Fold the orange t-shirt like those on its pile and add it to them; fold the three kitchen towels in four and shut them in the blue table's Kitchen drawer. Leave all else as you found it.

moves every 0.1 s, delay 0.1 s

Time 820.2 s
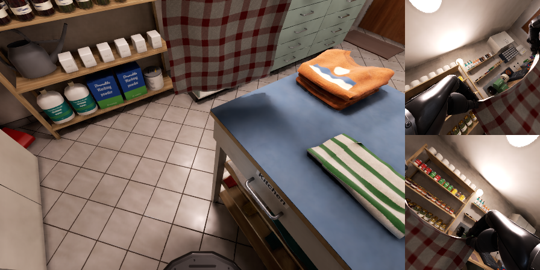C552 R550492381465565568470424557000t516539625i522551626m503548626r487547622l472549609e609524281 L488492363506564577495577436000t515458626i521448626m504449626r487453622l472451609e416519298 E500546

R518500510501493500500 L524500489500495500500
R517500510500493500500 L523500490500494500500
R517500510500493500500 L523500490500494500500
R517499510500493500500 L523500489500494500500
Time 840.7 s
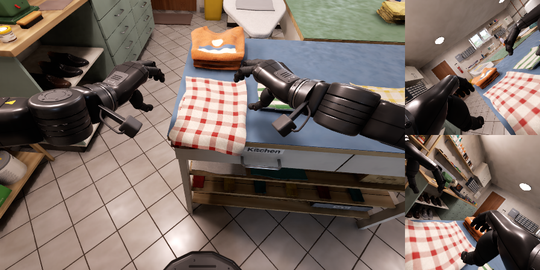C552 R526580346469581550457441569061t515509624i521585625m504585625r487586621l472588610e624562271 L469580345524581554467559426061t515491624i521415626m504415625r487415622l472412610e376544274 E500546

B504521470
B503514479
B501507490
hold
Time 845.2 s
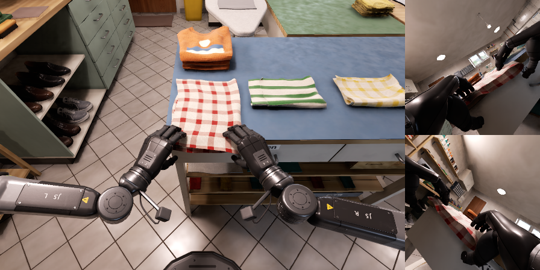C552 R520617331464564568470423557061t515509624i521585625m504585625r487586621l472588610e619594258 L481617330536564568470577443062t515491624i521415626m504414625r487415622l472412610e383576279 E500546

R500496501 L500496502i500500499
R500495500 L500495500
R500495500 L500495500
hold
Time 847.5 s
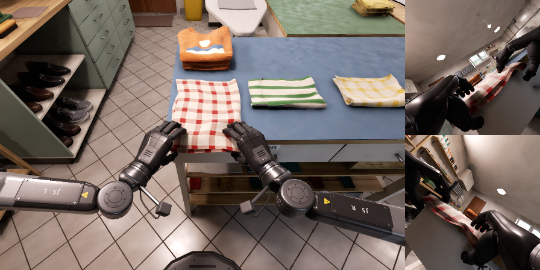C552 R520617333464564568470423557062t515509624i521586625m504586625r487586621l472588610e618593260 L481615332536564568470576443061t515491624i521415626m504415625r487415622l472412610e382575279 E500546

R500495501
R500495503 L500498502
R500496505 L500498501
R500497504 L500498501
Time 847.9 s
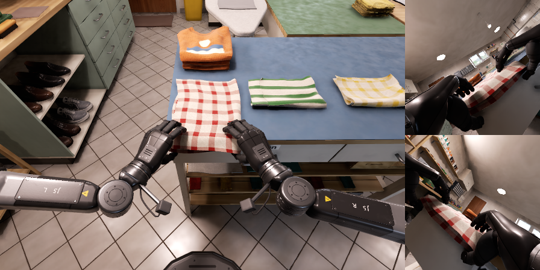C552 R520616334464564568470423557061t515509624i521585625m504585625r487586621l472588610e618593261 L481614333536564568470577443061t515491624i521415626m504415625r487415622l472412610e383575279 E500546

hold
hold
hold
hold
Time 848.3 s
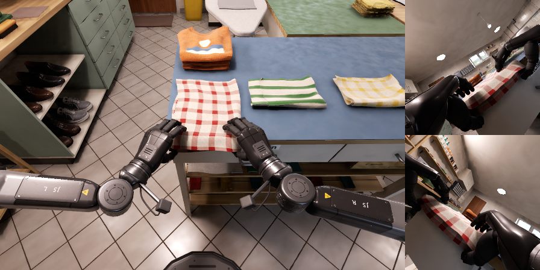C552 R520615335464564568470423557061t515509624i521585625m504585625r487586621l472588610e618593261 L481614333536564568470576443061t515491624i521415626m504415625r487415622l472412610e383575279 E500546

R500498499r500498500l500498500 L500498499t500499500i500501500m500501500r500501500l500501500e501497503
R500496498t500505500i500497500m500499500r500494500l500494500 L500497499t500496500r500502500l500503500
R500495497t500502500i500498500m500498500r500498500l500499500 L500496499t500491500i500503500m500502500
R501495497t500504500i500498500m500499500r500496500l500496499 L499496499t500496500i500503500m500504500r500504500l500502499
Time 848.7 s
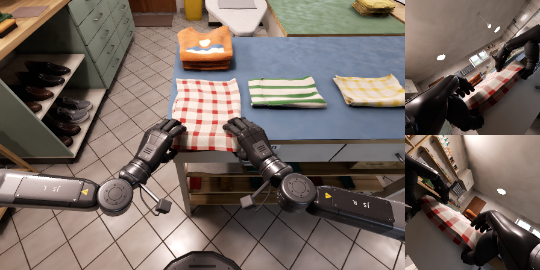C552 R520614335464564568470423557058t515511624i521584625m504585625r487582622l472583610e618592261 L481613332536564568470576443059t515489624i521416626m504415625r487416622l472415610e383573280 E500546

R501495496t500507500i500496500m500497500r500496500l500496499 L499496499t499500500i500499500m500501500r500504500l500503500
R501495495t500504500i500495500m500495500r500497500l500497500 L499496498t500496500i500502500m500502500r500506500l500505500
R500495495m500495500 L499496498t500499500m500502500r500502500l500502500
R500495496t500502500m500499500r500497500l500497500 L499496498t500497500i500504500m500505500r500503500l500503500
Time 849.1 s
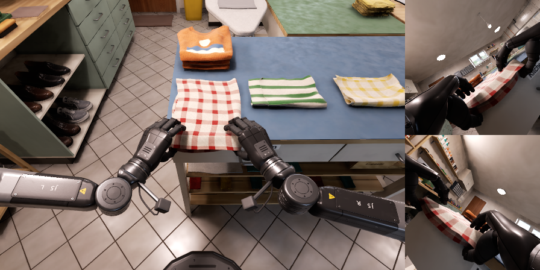C552 R520613333464564568470423557049t515516624i521579625m504581625r487579622l472581609e619591260 L481612332536564568470576443052t515484624i521418626m504418625r487421622l472419609e382573279 E500546

R500495496t500508499i500496500m500499500r500496500l500496500 L499496498i500505500m500505500
R501495497t500503500i500496500m500495500 L499496498i500501500m500501500r500503500l500503500
R501496497t500502500i500498500m500498500r500496500l500497500 L499497498t500493499i500503499m500501499r500503500l500504500
R501496498i500498500m500499500r500498500l500498500 L499497498t500496500i500505500m500505500r500505500
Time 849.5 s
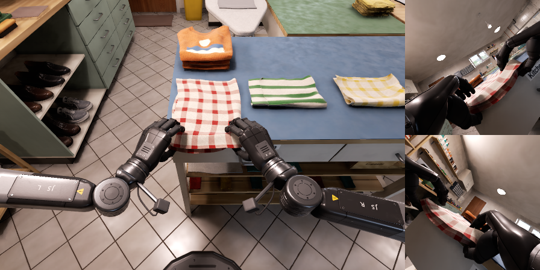C552 R520611332464564568470423557041t515520624i521575625m504577625r487575622l472577609e620590260 L480611332536564568470576443046t515483624i521421626m504422625r487424622l472422609e381572279 E500546

R501497498t500502500i500496500m500495500r500497500l500497500 L499497498t500496500m500505500l500504500
R501497498t500503500i500498500m500498500r500497500l500497500 L499497498t500497500i500505500m500504500r500505500l500505500
R501498497t500508498i500496499m500497499r500496500l500496500 L499497497t500497500i500506500m500505500r500504500
R501498497t501513497i500493499m500497499r500496500l500496500 L499498497t500499500i500502500m500502500l500503500
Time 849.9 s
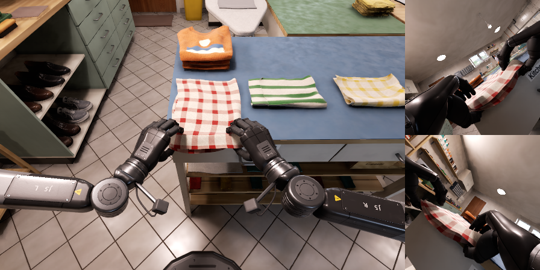C552 R521610331464564568470423557036t515522624i521572625m504574625r487571622l472573609e620590259 L480610331536564568470576443035t515477624i521428626m504427625r487429622l472427609e381572278 E500546

Rm500496499 Lt500497500i500503500r500504500l500504500
Rt500498502i500499501m500496501r500499500l500499500 Lt500499500m500502500r501500500l500501500
Rt499493502i500503501m500501501l500499500 Lt500498500i500503500m500501500r500503500l500503500
Rt499498501i500499500m500500501r500497500l500497500 Lt500493499i500505499m500503500r500504500l500504500
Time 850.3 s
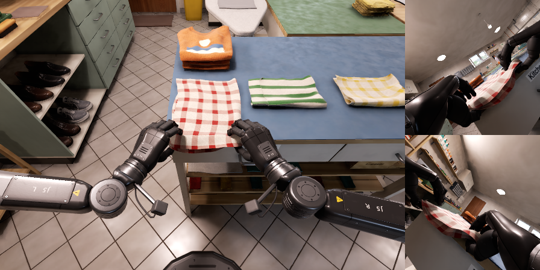C552 R521610331464564568470423557024t516529623i521567625m504570625r487568622l472570609e621590259 L480610331536564568470576443030t515475624i521431626m504430625r488432622l472431609e381572278 E500546

Rt500498501i500501500m500498500r500501500l500501500 Lt500499500i500501500m500501500r500501500l500501500
Ri500500501 Li500499500r500497500l500497500
Ri500501501
Rt500499500
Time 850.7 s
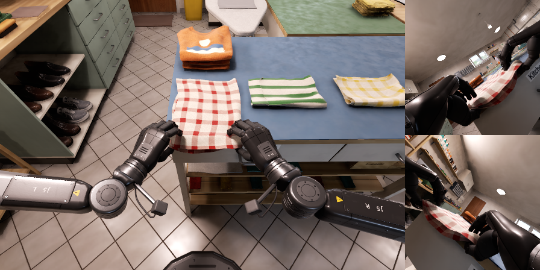C552 R521610331464564568470423557028t515526625i521569626m504569625r487569622l472571609e621590259 L480610331536564568470576443026t515473624i521433625m504432625r488433622l472431609e381572278 E500546

Ri500500499
R500499499t500505500i500494499m500497500r500497500l500496500 L500499499t500497500i500504500m500503500r500504500l501504500
R501498498t500506500m500495500r500495500l500495500 L499498498t500496500i500505500m500505500r500505500l501506500
R502497497m500495500r500495500l501495500 L498497497t500496500i500505500r500505500
Rt500504499i500499500m500499500r500493500l501494500 Lt500499500i500501500m500501500r500505500l500505500
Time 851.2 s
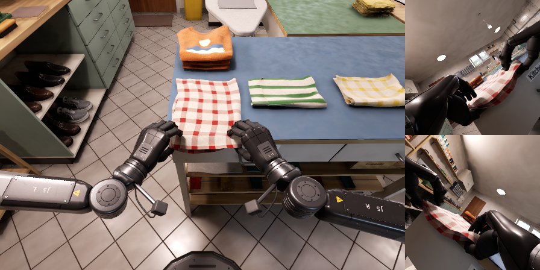C552 R521610330464564568470423557019t515530625i521563625m504565625r487565622l472567609e621589259 L480610330536564568470576443021t515471624i521436625m504435625r488435622l473434609e380572278 E500546

R501498498t500508498i500496499m500498499r500494500l500494500 L499498498t500494499i500503499m500501500r500505500l500505500
R501499498t501512496i500494498m500497499r500495500l500495500 L499499498t500496500i500505500m500505500r500505500l500505500
R502499497t501511497 L498499497m500505500r500506500l500506500
R502499497i500496499 L498499497t500498501i500504500m500505500r500506500l500506500
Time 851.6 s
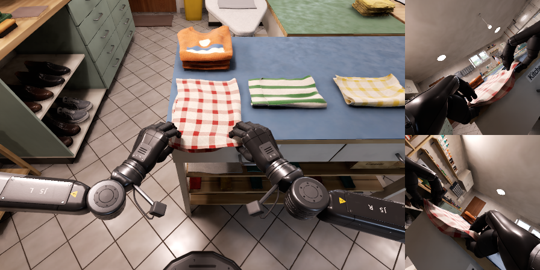C552 R522610330464564568470423557005t516540622i521558624m504562624r487559622l472561609e621589258 L479610329536564568470576443012t515467624i521440625m504439625r488441622l473440610e380572277 E500546

Rm500499500r500499500l500499500 Lt500497500i500505500m500505500r500506500l500506500
Rt500503499m500498500r500499500l500499500 Lt500496500i500505500m500505500r500506500l500506500
Ri500497500r500498500l500498500 Lt500495500i500505500m500505500r500506500l500506500
Rt500504499 Lt500495500i500506500m500505500r500505499
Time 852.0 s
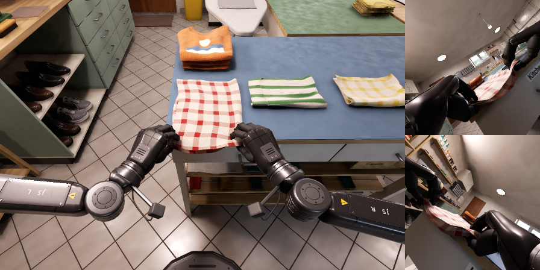C552 R522609329464564568470423557002t516542622i521558624m504560625r487558622l472559609e622589258 L479609329536564568470576443003t515464624i521446626m504445625r487449622l472447610e380572277 E500546

Ri499496499m500498499 Lt500495500i500506499m500505500
Rt500505499r500499500l500499500 Lt500493499i500507498m500506499
Ri500495498m500498499r500499500l500499500 Lt500492499m500506499r500501500
Ri500495499 Lt500491497i499506498m500503498
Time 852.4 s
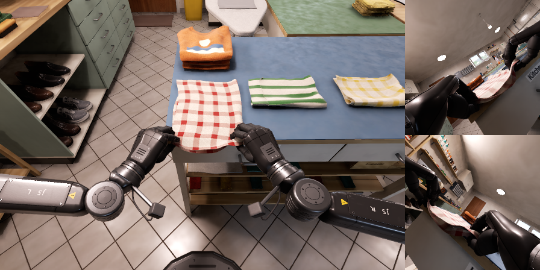C552 R522609329464564568470423557001t516542622i520558625m504559624r487556622l472558609e622589258 L479609329536564568470577443000t515463626i522448626m504448627r487453621l472451610e380572277 E500546

Rm500498500r500499500l500499500 Lt501485495i499508497m501505497
Lt501481493i498511496m501506496
Rt500506498m500497499r500499500l500499500 Lm501506497
Ri500494498m500497499r500498500l500499500 Lt501482494
hold
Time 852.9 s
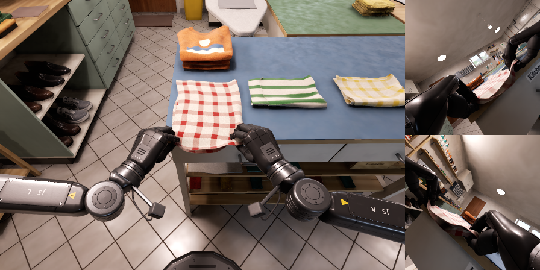C552 R522609329464564568470423557001t516542622i521557625m504558625r487553622l472555609e622589258 L479609329536564568470577443000t515462625i521448626m504448626r487453621l472451610e380572277 E500546

Rl500499500
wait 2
R500497500 L499498500
R500496501499500499500 L499496501
R500494501 L500494501499500501500
R500493501e502492504 L500493502
R501492502e502492504 L500492502
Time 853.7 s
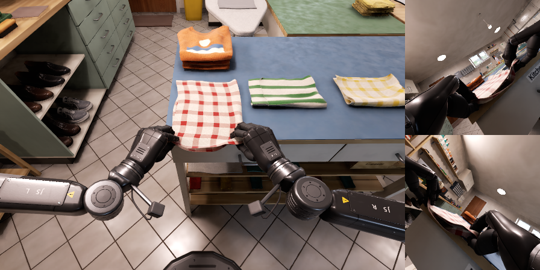C552 R522608330464565567469424557001t516542622i521557625m504558625r487553622l472555609e622587259 L479608329535565567470576442000t515462625i521448626m504448626r487453621l472451610e379570277 E500546

R501491503499500500500 L499491503499500500500
R500491504498500499500 L499490504498500501500
R500488505497500498500 L499488506498500501500
R500487506497500498500 L500487506497500502500
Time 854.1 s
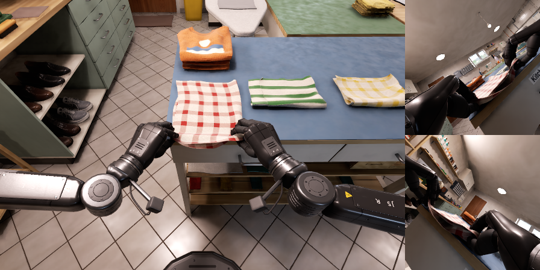C552 R523605331465566566469425559001t516542622i521557625m504558625r487553622l472555609e622584261 L479605331535567566469574441000t515462625i521448626m504449626r487453621l472451610e379567277 E500546

R500485507497500498500t500507498 L500485507497500502500e499484504
R500483509497500499500 L499483508497500502500e500482504
R500485508498500499500m500497499 L499486508498500501500e500485503
hold
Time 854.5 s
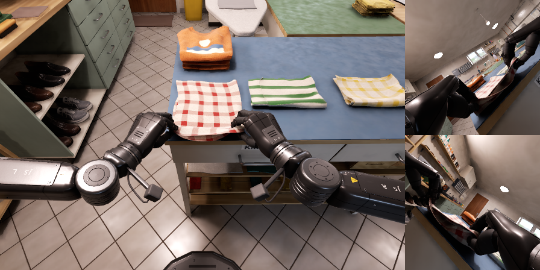C552 R523600334466570563467429562001t516542623i521557625m504558625r487553622l472555609e622580265 L478600334533570563467571438000t515462625i521448626m504449626r487453621l472451610e378561278 E500546

Ri499493498l500499500 L500497501
R500499499t500507497
R500499499500500500500r500499500
hold
hold
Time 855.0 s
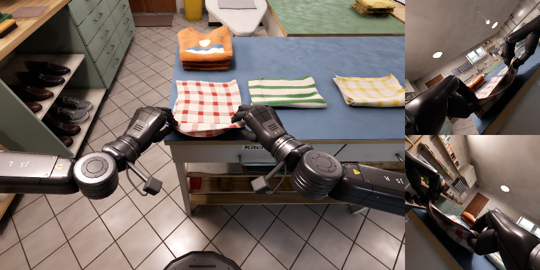C552 R523599335466570563467429562000t516542623i520557625m504558625r487552622l472554609e622580265 L478599335533570563467571438000t515462625i521448626m504449626r487453621l472451610e379561279 E500546

R501488508497500498500 L500489509497500502500
R501479517494500497500 L500479518494500503500
R500472524493500496500 L500472524493500504500
R500476523493500496500 L500476523492500504500
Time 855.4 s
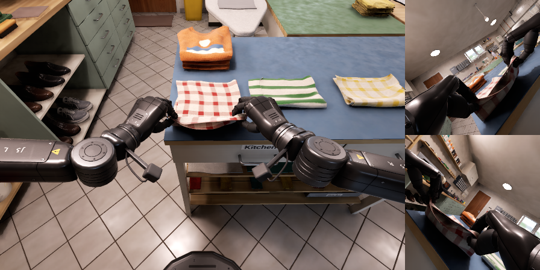C552 R523593340469575558464434566000t516542623i520557625m504557625r487552622l472554609e622574270 L478593340531575558465566434000t515462625i521448626m504449626r487453621l472451610e379554280 E500546

R500477523493501496500 L500478523492500504500
R501480522493501496500 L500480522493500504500e509468507
R500484522492500496500 L501483522493500504500
R501487522492500496500 L501486523493500504500
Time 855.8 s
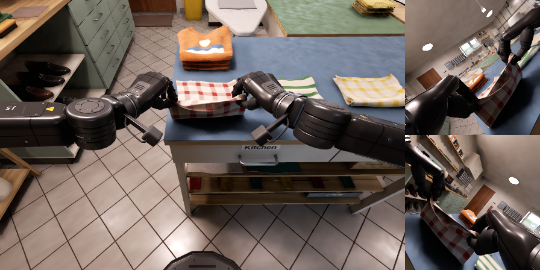C552 R523586349473582550461443573000t516542623i520557625m504557625r487552622l472554609e619565277 L479586349527582550461557427000t515462625i521448626m504449626r487453621l472451610e383542283 E500546

R500490522492500496500e490478517 L501490524492500504500
R500491523492501495500 L500492524491501505500
R500493523491501495500 L500493524491501505500
R500493523491501495500 L500493524491500505500
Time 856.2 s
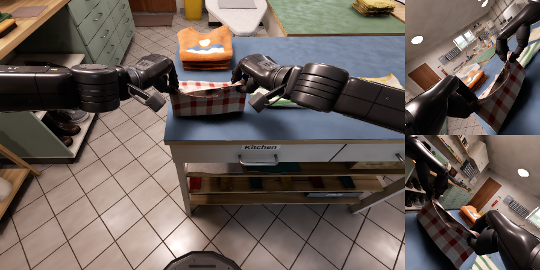C552 R523583358479589540459454579000t516542623i520557625m504557625r487552622l472554609e614557284 L479583358522589540457546422000t515462625i521448626m504449626r487453621l472451610e389532286 E500546

R500495523491500495500 L501495523491500505500e525469509
R500496523492500495500 L501496523491500505500
R500499521492500496500 L500498522492500505500e525478509
R500501520493501496500 L500502521493500504500e520491510
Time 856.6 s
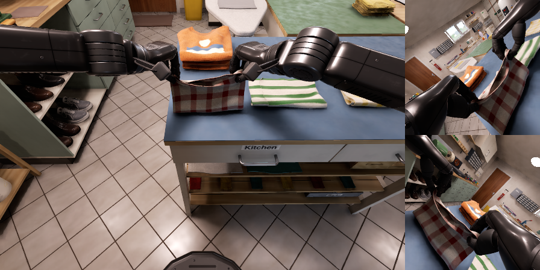C552 R523582366484594529456467584000t516542623i520557625m504557625r487552622l472554609e608552290 L479582367516594529455533417000t515462625i521448626m504449626r487453621l472451610e398521289 E500546

R500506520494501496500 L500506520494500504500e518502513
R500510520494501496500 L500511520494500504500e517509515
R501514520493501496500 L500514520493500504500e517511515
R501517519493500496500 L500518520493500504500e518514516
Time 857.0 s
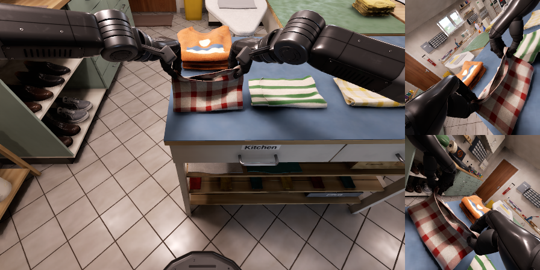C552 R523586374489597520456477587000t516542623i520557625m504557625r487552622l472554609e602550295 L479586375511597520453523415000t515462625i521448626m504449626r487453621l472451610e405523294 E500546

R500520518494500497500 L500521519493500504500e520514516
R500521517494500497500 L500522517494500504500
R501515511 L500515510
L499507503
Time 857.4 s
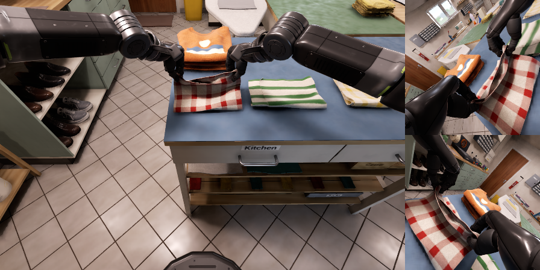C552 R523594380493599512455486588000t516542623i521557625m504557625r487552622l472554609e595552299 L479594382507599512452514413000t515462625i521448626m504449626r487453621l472451610e412528300 E500546

R501500499 L499500498500500500500
hold
hold
hold
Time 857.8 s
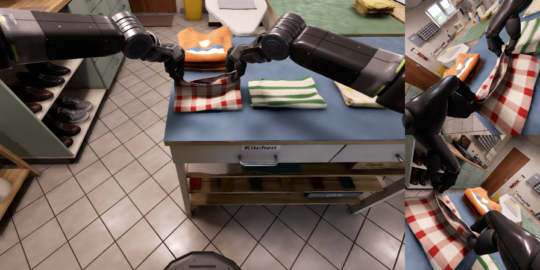C552 R523594381493599513455486588000t516542623i521557625m504557625r487552622l472554609e595552299 L480594382507599512452514414000t515462625i521448626m504449626r487453621l472451610e412529300 E500546

R501508506497502498500 L499508508497501502500
R501515511495503497500 L499515515495502503500
R501519513493503496500 L498520519493503504500
R502517512493503496500 L498518516494503504500
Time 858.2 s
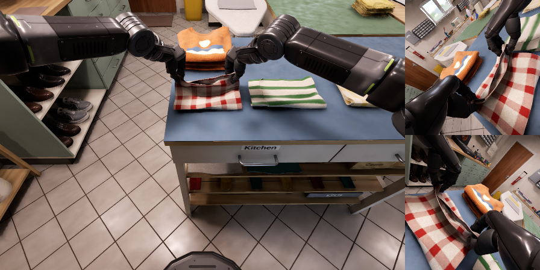C552 R523599384496600507457492590000t516542623i521557625m504557625r487552622l472554609e590554302 L480599386504600507450508414000t515462625i521448626m504449626r487453621l472451610e416535303 E500546

R501513509495503497500 L498514512495502504500
R502510507496502498500 L498511508496502503500
R502509505496501498500 L498509507496501503500
R502508505496501498500 L498509506496501503500
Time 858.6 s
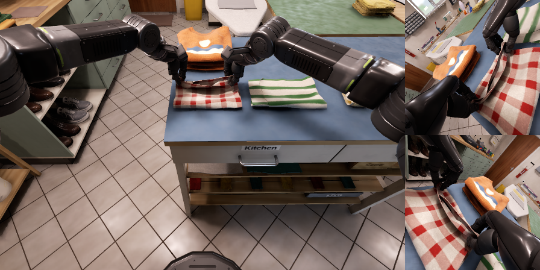C552 R524604387499600500459500591000t516542622i521558625m504557625r487552622l472554609e584555304 L479604391501600500447500415000t515462625i521448626m504449626r487453621l472451610e422541306 E500546

R501507504496501498500 L498508505496500503500
R502505503497501498500 L498506503497500503500
R501503501498500498500 L497503501498500502500
R502501499
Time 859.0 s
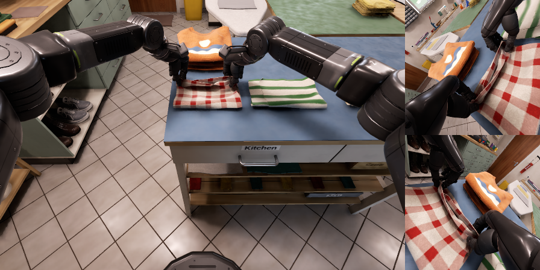C552 R524606389501600496460505591000t516543622i521558626m504557625r487552622l472554609e580555305 L480606392498600496446495416000t515462625i521448626m504449626r487453621l472451610e427544308 E500546

hold
Rt500507498
L498501498
R502500501t499505498i500493497r500501500l500501500 L498501501t501485495i500510497m500504498r500498500l500499500
R502500505t499499500i500497499m500501500r500505500l500504500 L498501505t501493497i500502499m500498499r500493501l498493501
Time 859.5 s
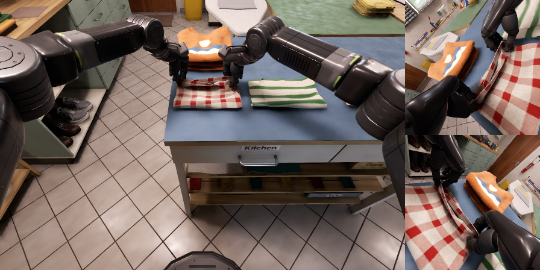C552 R524606389502600495459505591000t517543623i521558626m504557625r487552622l472554609e580555306 L480606393498600496446495416000t515462625i521448626m504449626r487453621l472451610e428545308 E500546

R502500509t498491502i500502500m500505501r500508500l500507500 L497500508t500498498i500498499m500497499r500492500l500493500
R501499511t498483502i500510500m500511501r501512500l499513500 L497500510t499505499i499492500m500490500r500487500l500488500
R500498508t499482502i500512500r501508500l499512500 L499499507t500512499i500482499m500487500r500484500l500488500
Rt500489500i500508500r500509500l501508500 Lt500514499i500481497m500487500l500487499
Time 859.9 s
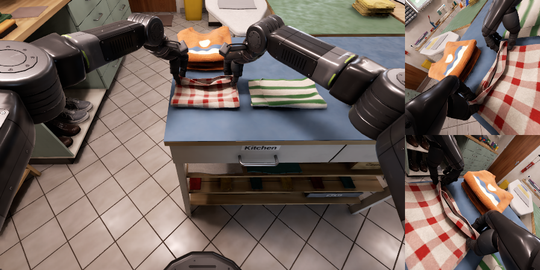C552 R524606392502600495460505591017t515532624i521564625m504564625r488562622l472564609e576556307 L479606396498600495446495416006t515465624i521445626m504442625r487442621l472441610e433548309 E500546

R500498501t500499500i501500500m501500500r500503500l501502500 L500498501t500501500i500497499m499500500r500501500l501499499
R500498504t500497500i500503500m500504500r499507500l501505500 L500497503t499500500i500500501m500499500r500499500l501497499
R500498507t500497500r500505500 L500498506t500503500i500497501m500495500r500494500l500493500
R500498508t500491500i500509500m500510500r500510500l500510500 L500498507t500512500i500488500m500487500r500487500l500487500
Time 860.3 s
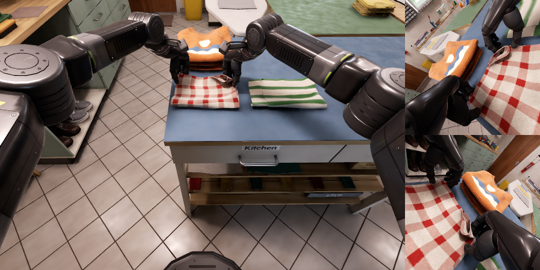C552 R524606394502600495460505591030t515524625i521569625m504569626r487569622l472571609e573556307 L479606398498600496446495416021t515472624i521435626m504436625r487435622l473433609e436549309 E500546

R500497506i500507500 L500498506m500489500r500489500l500489500
R500495504 L500495503m500493500
R501488500503501501500 L499489500503500499500
R503480495507501503500e521491496 L496480495506500497500
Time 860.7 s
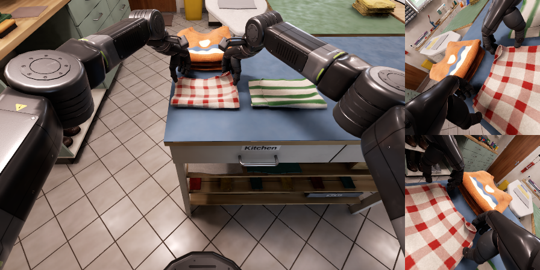C552 R524605397502600495460505591045t515517625i521577625m504577626r488578622l472580609e571555308 L479605401498600495446495416045t515483624i521423625m504423625r487423622l473421609e440550309 E500546

R505472489510500504500 L493471489510499495500e449475493
R507468483511498505500 L491467481511498493500e443467486
R506468481511497505500 L492469477510498493500
R505479486507498504500 L495479482506499495500
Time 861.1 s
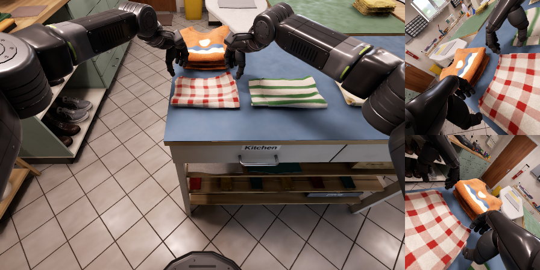C552 R526594393497600508459491591046t515517625i521577625m504578626r488578622l472580609e587551303 L477594397504600508448509415046t515484624i521423625m504423625r487422622l473421609e420537305 E500546

hold
hold
hold
R498500498t500502500i500499500m500499500r500499500l500501500 L501500498t500499500m500501500r500501500l500501500
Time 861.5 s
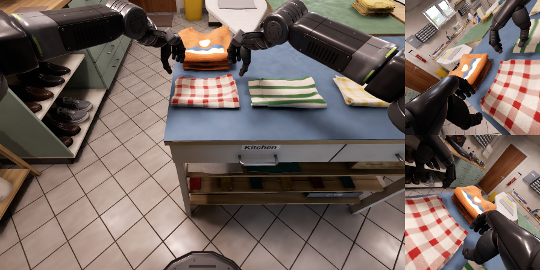C552 R527591392494599512458486590046t515517625i521577625m504578626r488578622l472580609e589551302 L476591394507599512449514415046t515484624i521423625m504423625r487422622l473421609e417536304 E500546

R494504490499497499500t500505500i500498500r500498500l500498500 L505504490499503501500t500496500i500501500r500502500l500502500
R490511484497494498500t500509499i500496499m500498499r500495500l500495500 L510511482497505502500t501492499i500504499m500502499r500504500l500504500
R488516482496492497500t500502500i500496500m500496500r500496500l500496500 L512516479496507503500t500497500i500504500m500504500
R488516484496492497500t500503500i500498500m500498500r500495500l500495500 L511517482496507503500t500497500i500502500m500502500r500505500l500504500
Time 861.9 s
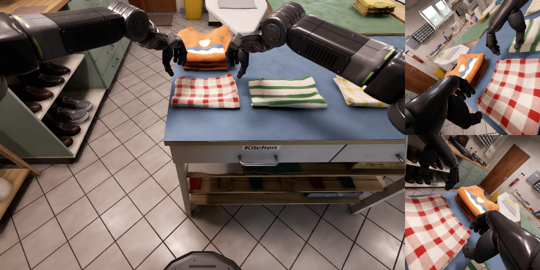C552 R524594388495599510454489588037t515523624i521575625m504576625r488575622l472577609e589552302 L479594390506599509445511417039t515478624i521425625m504424625r487425622l472423609e416537304 E500546

R490516488495492497500t500500501r500498500l500499500 L509516486496508503500t500501500r500502500
R492515491495492498500t500499500m500499500r500498500l500497500 L507515489496507503500t500501500r500503500l500503500
R495514494496494498500t500504499i500497500m500498500 L505514493496505502500t500497500i500502500m500502500
R497513495497497498500t500501500i500498500r500499500 L503513496497502502500t500499500
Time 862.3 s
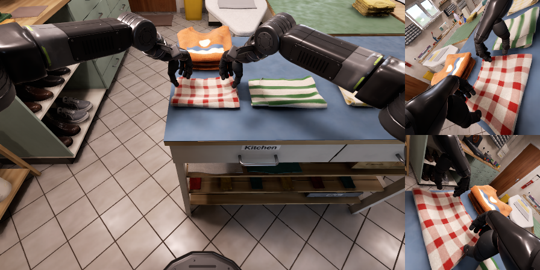C552 R521601383498600503444496583036t515523625i521573625m504574625r488571622l472573610e587555303 L482601385502600503437504423037t515479624i521426625m504426625r487429622l472427609e418540305 E500546

R498513497497499498500t500502500i500499500m500499500 L502513497497501502500i500501500m500501500e510505504
R498512498497499498500t500506499i500498499m500498499r500499500 L501512497497501503500t500495499i500503500m500502500
R499511498497499498500t500501500i500499500m500499500 L501511498t500501500i500500501m500501500
R499510499498500498500t500504499i500498500m500499500r500496500l500496500 L501510498498501502500t500497500i500502500m500501500
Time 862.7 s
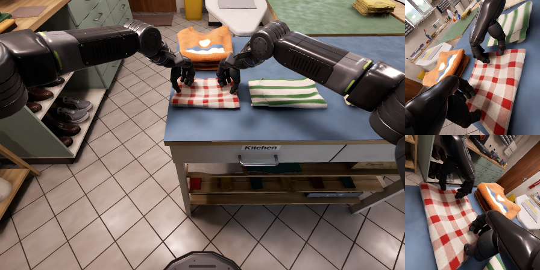C552 R520606383500600499442501582029t515527624i521570625m504572625r488570622l472572610e585557304 L483606384499600499435499424031t515475624i521429625m504428625r487430622l472428609e421542306 E500546

R499506499499500499500t500496501i500500501m500499501r500499500l500499500 L500506499t500501501m500502500
R499502499i500499500m500498500r500501500 Lt500497500i500503499m500501500r500505500l500505500
Rr500502500 Lt500493498i500505499m500502499
Rt500497500 Lt501490498i500506499m500503500r500505500l500505500
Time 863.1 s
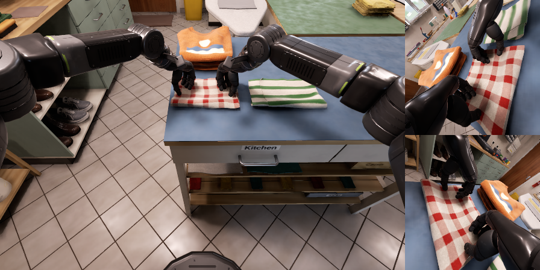C552 R520608383502600497442503582029t515526624i521569625m504570625r488569622l472571610e584557304 L483608384498600498435497424029t515475624i521431625m504430625r487432622l472430609e421543306 E500546

Rm499499500 Lt500493499m500502500
Lt500497500i500502500
Rt500498500 Lt500501500m500502500r500502500l500502500
Lr500502500l500502500
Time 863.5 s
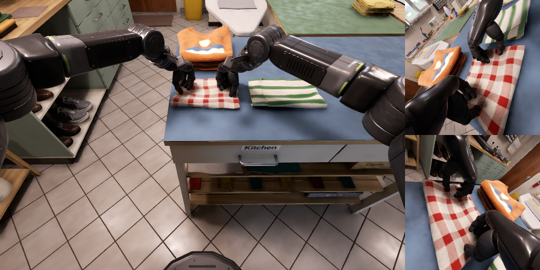C552 R520608383502600497442503581030t515524624i521569625m503569625r488570622l472571609e584557304 L483608384498600498435497424019t516468623i521436624m504432625r487437622l472435609e422543306 E500546

R501500498i500501501 L500501497t500503501i500499501r500502500l500502500
R501500491 L500501490t500503501
R501500484m501499501e511497496 L499500483t500503501
R500500478500499500500e514496495 L499500477499499500500r500501500l500501500
R500500477 L499501476
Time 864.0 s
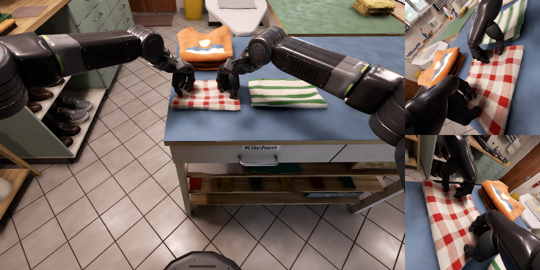C552 R520608378501600498442503581031t515524624i521569626m504569626r488570622l472571609e588556303 L483608380498600498435497424021t516470624i521435625m504432625r487438622l472436609e418540305 E500546

R500501477499499500500 L500501476
R500501478499499499500t500501501 L500501477500499500500
R500501477t500501500m500500499 L499501476
R500501477 L499501476e493485494
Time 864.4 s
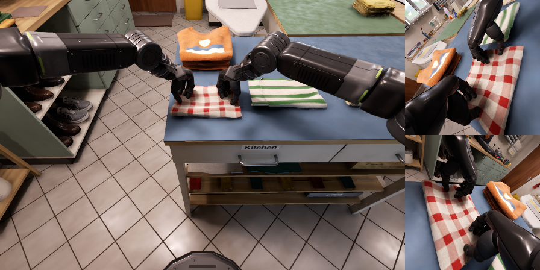C552 R520608370502600498441503581030t515524625i521569626m504569626r488570622l472571609e593556300 L483608371498600498436497423021t516470624i521435625m504433625r487439622l472437609e413536302 E500546

R500501477499499500500 L499501476499499501500e494486494
R500500479i500500499 L500500478e495489495
R501501485 L500501485t500502501e497494497
L500501492e499498499
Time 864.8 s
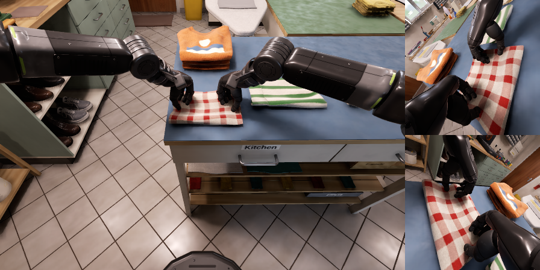C552 R520608363502600498440503580030t515524624i521570625m504569625r488570622l472571609e597555298 L483608364498600498437497422022t515471624i521435625m504433625r487439622l472437609e411531300 E500546

R500500498m499500500
Ri501499500 Lr500501500l500501500
Lt500501500
Lm500501500
Rm500501501
